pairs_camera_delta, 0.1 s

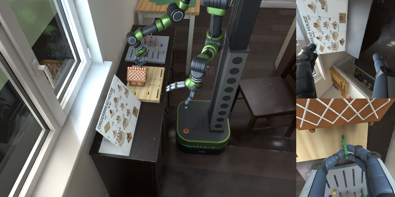R -57 -268 1901, -5 62 78, -98 -17 7, 1, tips 0 -8 145, 12 10 146, -12 10 147. L 168 -17 1401, -64 52 56, 76 53 38, 126, tips 0 75 145, 12 -74 147, -12 -74 147. Base. Camera 2161, -5 -65 -76

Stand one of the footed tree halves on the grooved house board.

R: position x=+0 y=+5 z=+4 rotation rx=+0.0 ry=+0.1 rz=-0.1 grip=-1 thumb thumb_x=+0 thumb_y=+6 thumb_z=-2 index index_x=+0 index_y=-5 index_z=-2 middle middle_x=+0 middle_y=-6 middle_z=-3 | L: position x=+0 y=+0 z=+0 rotation rx=-0.1 ry=+0.0 rz=+0.0 | base forward=+0 left=+0 turn_left=+0.0
